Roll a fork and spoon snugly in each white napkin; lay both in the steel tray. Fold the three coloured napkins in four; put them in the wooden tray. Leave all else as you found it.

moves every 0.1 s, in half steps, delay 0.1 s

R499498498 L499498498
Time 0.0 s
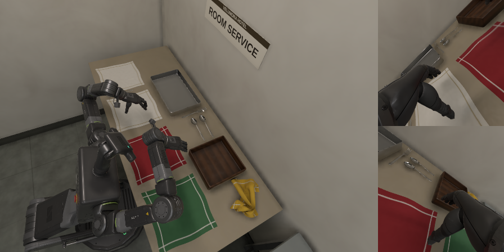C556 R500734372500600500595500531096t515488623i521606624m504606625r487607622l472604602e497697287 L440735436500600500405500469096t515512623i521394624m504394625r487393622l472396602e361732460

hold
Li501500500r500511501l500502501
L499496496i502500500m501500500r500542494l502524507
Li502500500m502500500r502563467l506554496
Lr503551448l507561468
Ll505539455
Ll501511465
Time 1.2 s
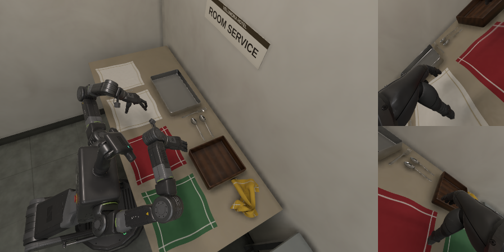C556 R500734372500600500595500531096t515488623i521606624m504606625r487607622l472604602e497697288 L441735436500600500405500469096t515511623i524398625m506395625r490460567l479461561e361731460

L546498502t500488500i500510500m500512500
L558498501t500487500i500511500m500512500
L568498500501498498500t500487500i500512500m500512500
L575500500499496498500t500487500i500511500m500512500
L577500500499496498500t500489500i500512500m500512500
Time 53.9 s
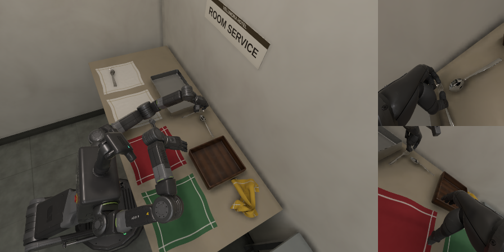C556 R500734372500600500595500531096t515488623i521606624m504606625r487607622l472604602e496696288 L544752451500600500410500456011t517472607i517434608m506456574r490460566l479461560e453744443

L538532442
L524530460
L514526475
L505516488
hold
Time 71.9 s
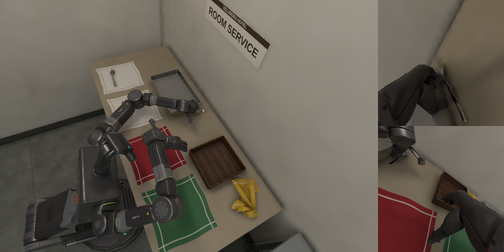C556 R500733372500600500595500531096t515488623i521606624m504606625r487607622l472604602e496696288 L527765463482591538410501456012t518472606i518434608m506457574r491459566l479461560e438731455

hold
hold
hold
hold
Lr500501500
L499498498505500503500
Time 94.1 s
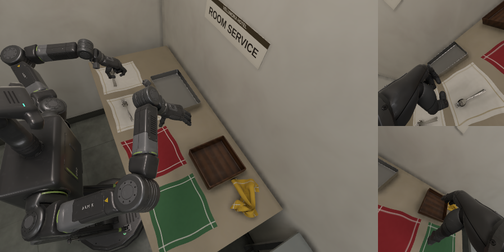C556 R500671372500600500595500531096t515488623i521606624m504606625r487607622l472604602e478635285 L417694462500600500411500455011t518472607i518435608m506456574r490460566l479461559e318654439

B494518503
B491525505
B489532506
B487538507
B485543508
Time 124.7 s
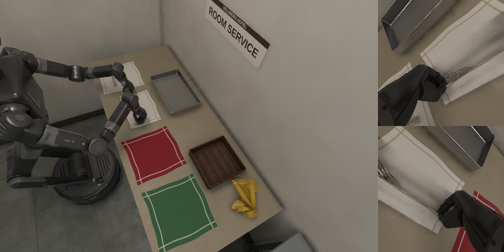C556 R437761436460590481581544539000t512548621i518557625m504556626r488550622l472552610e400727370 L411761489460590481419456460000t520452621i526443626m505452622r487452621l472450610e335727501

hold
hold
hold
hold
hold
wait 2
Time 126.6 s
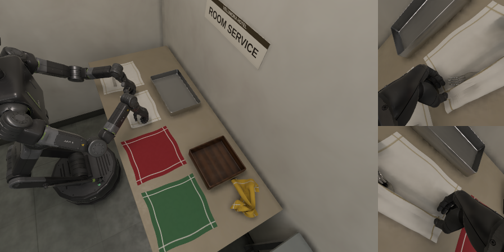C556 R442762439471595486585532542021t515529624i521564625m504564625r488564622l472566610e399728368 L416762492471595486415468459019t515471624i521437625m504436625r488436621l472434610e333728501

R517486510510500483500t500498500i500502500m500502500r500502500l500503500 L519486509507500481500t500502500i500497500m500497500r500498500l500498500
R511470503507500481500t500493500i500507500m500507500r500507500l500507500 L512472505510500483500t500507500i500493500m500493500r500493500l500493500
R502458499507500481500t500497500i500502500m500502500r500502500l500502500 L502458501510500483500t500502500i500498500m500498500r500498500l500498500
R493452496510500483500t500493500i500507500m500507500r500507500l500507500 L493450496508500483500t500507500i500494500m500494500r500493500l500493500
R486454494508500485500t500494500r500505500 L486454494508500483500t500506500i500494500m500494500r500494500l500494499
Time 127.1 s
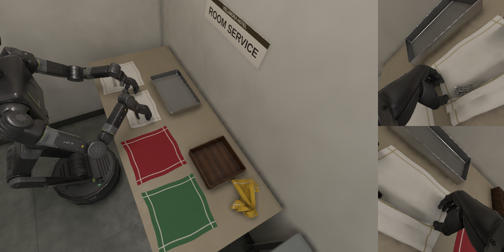C556 R446757441486599493589515544035t515522624i521572625m504572625r488572622l472574610e398729365 L421757494486599494411485457034t515477624i521429625m504429625r487428621l472426610e331728502

R488470493506500490500 L486470495
R493488498t500498500 Le494496508
Ll500499500
L500498500500500500500
Rt500504500i500498500m500497500r500497500l500499500 L499498498t500503500i500498500m500498500r500498500l500498500
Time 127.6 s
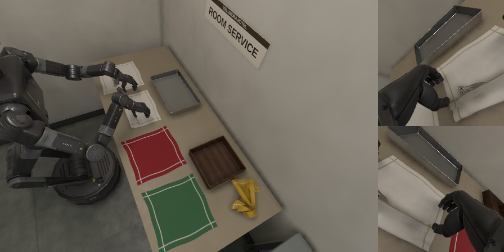C556 R445751440494600498590507544046t515516624i521577625m504577625r488577622l472579610e398730362 L419751493494600497410493457045t515483624i521423625m504423625r487422621l472420609e329728504

R504498501t500506500i500496500m500495500r500494500l500497500 L498498492t500508500i500492500m500493500r500492500l501494500
R511496503i500496500m500495500 L496498486499500498500t500513500i500487500m500487500r500487500l500488499
R520496505499500498500i500496500m500496500l500497500 L496498478501500498500t500516500i500484500m500484500r500484500l500486497
R524498506t500506499m500498500l500496500 L496500472501500498500t500513500i500488500m500488500r500488500l500490497
R529498509501500498500t500501500i500499500l500500499e512486507 L495502466501500498500t500507500i500494500
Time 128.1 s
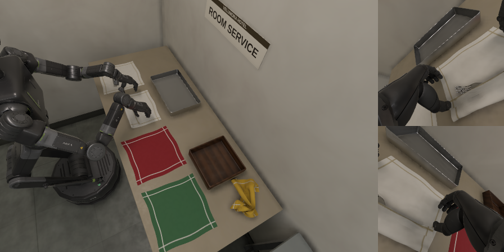C556 R447751441494600497589507544036t515522624i521573625m504572625r488572622l472576610e399729363 L419751491495600497410494457070t515495625i521410626m504410626r487410622l472408608e329729503

R534498509503502497500t500504500i500498500m500498500l500498500 L494502462
R536500509501502496500t500498500i500499500m501500500 L494504462501500498500l500499500
R536502511501500496500t500498500m500501500 L494508462501500498500
R537504513m500501500 L494514464501500498500
R535504513501500498500 L494520471501500496500
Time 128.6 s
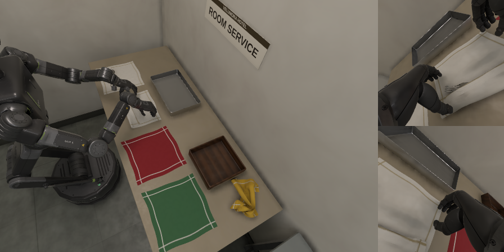C556 R457752444496600498590504544032t515524624i521570625m504571625r488571622l472573610e401725367 L418753482497600499410496456084t515503624i521404626m504404626r487403622l472402606e329732499

R533504514501500496500 L494528479
R530506512 L496530485501498498500
R528508511503500497500 L497528490501500498500
R524508510503500497500 L496526495501500498500
R517506508 L498520499
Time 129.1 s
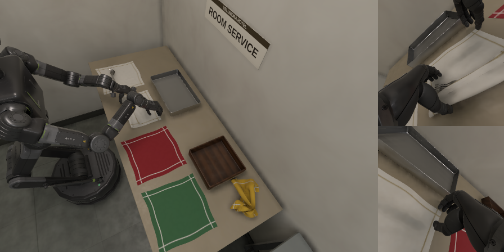C556 R466754447498600499590502544033t515523624i521570625m504571625r488571622l472573610e403722372 L417760476499600500410499456084t515503624i521404626m504404626r487403622l472403606e326736496

R510502506 L498512499
R505500503 L498506499
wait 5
R498498499
hold
hold
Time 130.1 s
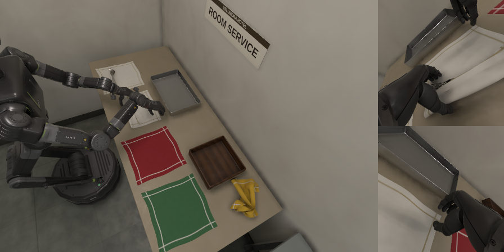C556 R469755449499600500590501544033t515523624i521570625m504571625r488571622l472573610e404721373 L417764476500600500410500456084t515503624i521404626m504404626r487403622l472403606e325737495

hold
L498498499499500498500t500499500r500502500l500502501
L495498497t500494501i500503501m500501500r500505500l500504502
L493498498t500496500i500504500m500504500
L493498498t500496500r500505500l500504502
L493498498m500505499
Lt500497500i500503500m500505500r500505500l500504501
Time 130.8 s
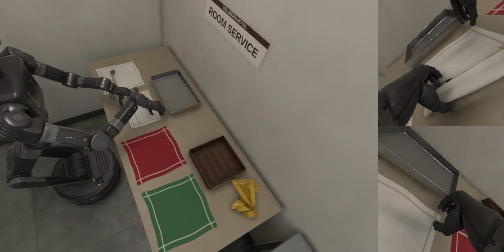C556 R469755449499600500590501544033t515523624i521570625m504571625r488571622l472573610e404721373 L416764476500600500410500456075t515498625i521408626m504407626r487408622l472407608e324737496

L495498497t500497500i500504500m500505500
L493498498t500497500i500504500m500505501r500505500l500504501
L493498498t500497500i500504500m500505500
L493498498t500497500i500504500m500505500r500505500l500505500
L493498498t500497500i500504500m500504500
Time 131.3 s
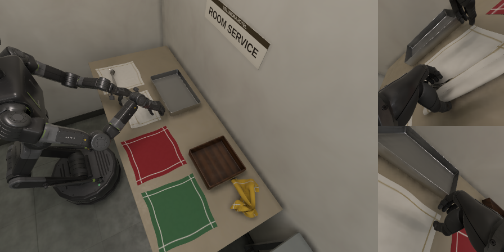C556 R469755449499600500590501544033t515523624i521570625m504571625r488571622l472573610e404721373 L415764475500600500410500456066t515494625i521412626m504415626r487414622l472413609e323738496

L495498497t500497500i500504500m500505500r500505500l500504500
L495498497t500497500i500504500r500504500
L495498495t500494500i500505500m500505500r500505500l500504500
L493498496t500496500i500505500
L493498498t500496500i500505500
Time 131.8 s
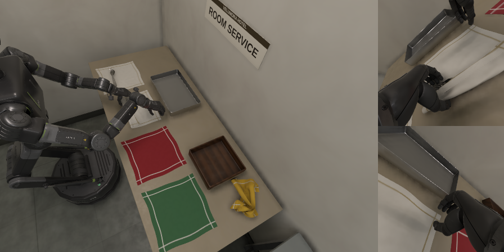C556 R469755449499600500590501544033t515523624i521570625m504571625r488571622l472573610e404721373 L414764475500600500410500456054t515490625i521419626m504421626r487421622l472419609e322738495

Lt500496500r500501500
Lt500499500i500501500m500501500r500502500l500502500
Lt500495499i500503499m500503499r500507500l500507500
Lt500498500i500500499m500500499r500501500l501500500
Lt500498500m500499500r500498500l500498500
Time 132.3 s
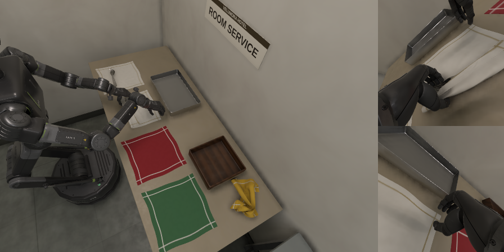C556 R469755449499600500590501544033t515523624i521570625m504571625r488571622l472573610e404721373 L413764474500600500410500456045t515485625i521424625m504424625r487425622l472423609e322738496

Li500498500l500496500
hold
Li500500501
Lt500503500i500497501m500497500r500496500l500496500
L499496498502502499500
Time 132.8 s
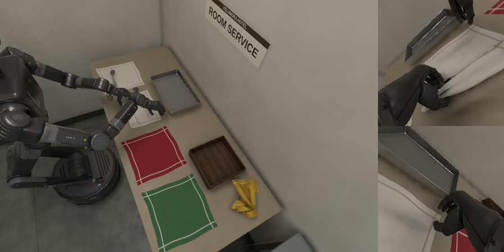C556 R469755449499600500590501544033t515523624i521570625m504571625r488571622l472573610e404721373 L413764474500600500410500456044t515483625i521423625m504423625r487423622l472421609e322738496

Lt500503500i500497500m500497500
L500492500t500504500i500496500m500497500r500497500l500497500
L498486501501500502500m500497500
L498474501
L499462502t500499500i500502500m500501500r500501500l500502500e515488510
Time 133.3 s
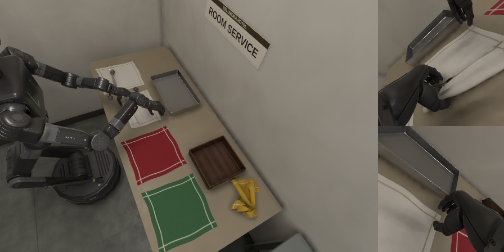C556 R469755449499600500590501544033t515523624i521570625m504571625r488571622l472573610e404721373 L413762475500600501410500457054t515488625i521418626m504419625r487418622l472416609e322738496

L505454509e518484514
L512456520t500496500i500503500m500504500r500504500l500503500e521482515
L522466535t500491500i500507500m500509500r500509500l500507500
L532476547t500488500i500512500m500512500r500512500l500511500
L540484553t500489500i500513500m500512500r500512500l500511500
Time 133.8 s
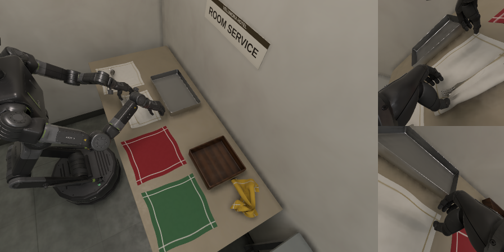C556 R469755449499600500590501544033t515523624i521570625m504571625r488571622l472573610e404722373 L416753479500600501410500457047t515484625i521422626m504422625r487422622l472420609e327734499

Rt500503500i500497500m500496500r500495500l500497500 L543488552t500496499i500504499m500502499r500506500
R498500499t500504500i500496500m500495500l500496500 L545492550t500501500i500503500m500501500r500501500l501501500
R498502501t500504500i500496500m500495500l500495500 L546496546t500497500i500502500m500502500r500501500l501502500
R498506501t500499500i500501500m500499500 L548502545t501489498i500508499m500504500
R499508502t500508498i500497499m500498499r500499500 L550506544t500499500i500502500m500501500r500501500l500501500
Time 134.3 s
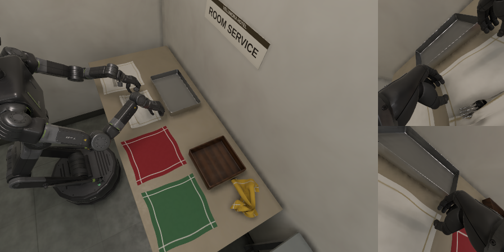C556 R469756449499600500590501544026t515526624i521567625m504567625r488567622l472569610e404722373 L428751492499600500410499457028t515476624i521433626m504432625r487432622l473430609e334727501

R499508502499500498500t500502500i500499500m500499500 L549512543t500500501i500499500m500501500r500501500l500501500
R499508502t500506499i500497500m500498500 L545518535t499503501
R499508502t501511497i500494499m500496499 L539524529i500499500
R498508501t500497501i500501500m500501500 L529526521
R498504501502500499500t500495502i500502501 L516522512
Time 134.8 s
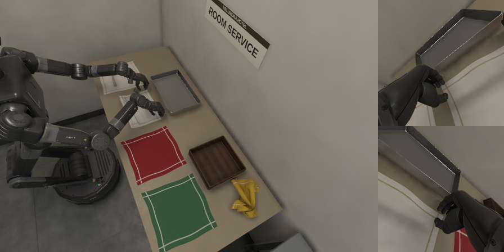C556 R469758449500600499590500544016t515533623i521564625m504564625r488566622l472568610e403722374 L441755503499600500410499457023t515472625i521434625m504434625r487434622l473432610e342722500

R498502501i500503501m500502501 L505518505
L502508499
hold
hold
L498498501
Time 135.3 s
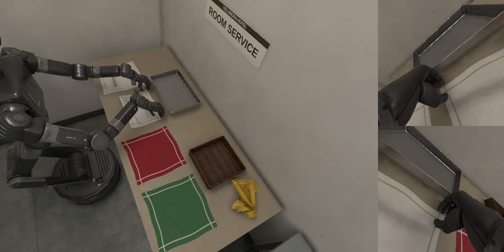C556 R469760450500600500590500544022t515528625i521565625m504565625r488566622l472568610e402723374 L443759505500600501410500457022t515472625i521435625m504435625r487434622l473432610e343721499

hold
R499498498 L498500501
R501504498 L502504499
R503508497 L504510499
R504512499 L506512498499500498500
R504512499 L504512499
R501512498 L501514498
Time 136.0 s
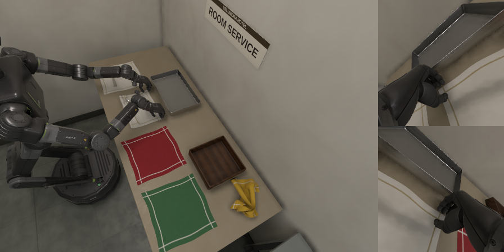C556 R470762450500600500590500544022t515528625i521565625m504565625r488566622l472568610e402723374 L445762505500600500410500457022t515472625i521435625m504435625r487434622l473432610e343721498

R499510498 L499512498500498500500
hold
R498500499
R498498499
hold
hold
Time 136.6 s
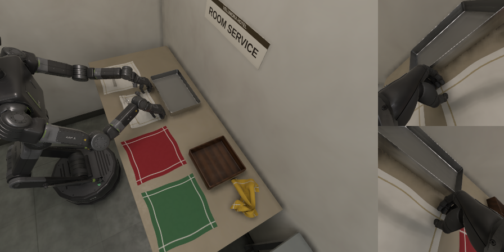C556 R470764449500600500590500544022t515528625i521565625m504565625r488566622l472568610e402723374 L445764504500600500410500456022t515472625i521435625m504435625r487434622l473432610e344722497

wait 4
R498500499 L498500499
R498504499 L498502499
R498506499 L498504499
R498506501 L498506499
Lt501500500
R499508498t500502500r500497500l501497500 L498506501t501499500i500501500r500503500l500503500
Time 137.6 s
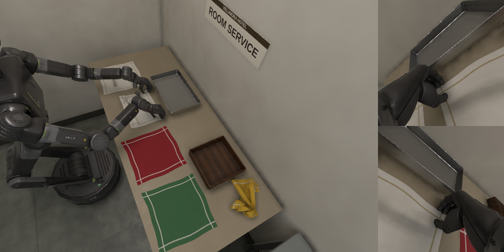C556 R470764450500600500590499544022t515528625i521565625m504565625r488566622l472568610e402723375 L445764504500600500410501456022t514472624i521435625m504435625r487434622l473432610e344722497

Rt501507498i500498499m500498499r500494500l501494500 L498508501t501493498i500504499m500502499r500506500l500506500
R497506497t501513497i500495499m500497499 L496508499t502486496i500507498m500504499
R495506497t502519494i500491497m500495498 L496506499t503477492i499511496m500506498
Rt503524491i499488496m500494498 L496504499t503475490i499513496m500507498
R495504495t503522490i499488496m500494498r500499500 L493504498t502481491i499511496r500501500l500501500
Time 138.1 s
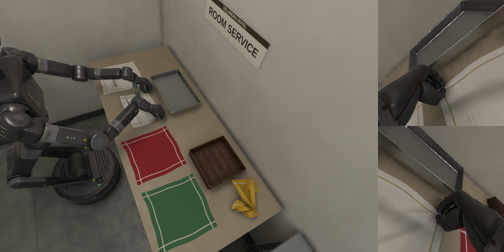C556 R470765450500600500590499544002t516543621i521559623m504561623r488560622l473562610e402724375 L445765504500600500410500456000t517455619i520443623m504440623r487440622l473438609e344722496

R495504495i500491497m500495499l500499500 Lt502487494i500510497m500504499r500502500l500502500
R495504495i500490497r500498500l500498500 L493504498i500511496m500503499r500503500l500503500
R495506495i500489496m500497499r500497500l500497500 L493504498t502489496i500512496m500503500r500503500l500503500
Rt502511495i499488496m500497500 Lt499516507i500495502m500495503r500501500l500501500
R500498500500500500500i499487496m500497500r500497500l500498500 L500498500500500500500t499514507i500500502m500499503r500501500
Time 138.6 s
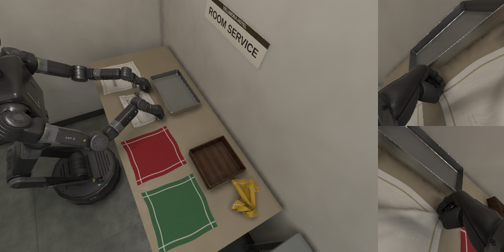C556 R469765449501600501590499544000t516552617i521558623m504555622r488557622l473559610e401724374 L444765504501600500410501456000t516449618i521443624m504444623r487443622l472441610e343723497

Rt502512494m500497499l500498500 Li500501501
Rt503513494i499486495m501496499r500498500l500497500 Lt500501501i500499501m500499501r500502500l500502500
Rt503514493i499486494r500498500 Lt502485495i500506498m500502499r500503500l500504500
Rm500496499 Lt504474489i499512495m501505498r500503500
Rt502512494i498486495r500498500l500499499 Lt503476488i499512494m501506497
